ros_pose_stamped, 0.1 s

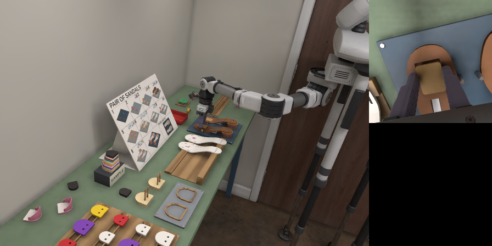R 739 152 33, 0 0 -100, 0 -100 0, 33. Base. Camera 373 1486 761, 29 -83 -47, -92 -38 11
pose: {position: {x: 0.7393, y: 0.1521, z: 0.0330}, orientation: {x: -1.000, y: 0.001, z: 0.002, w: 0.001}}
gripper: {position: 0.0333}
base: {forward: 0.0000, left: 0.0000, turn_left: 0.000}

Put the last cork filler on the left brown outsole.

pose: {position: {x: 0.7393, y: 0.1521, z: 0.0270}, orientation: {x: -1.000, y: 0.000, z: 0.001, w: 0.001}}
gripper: {position: 0.0304}
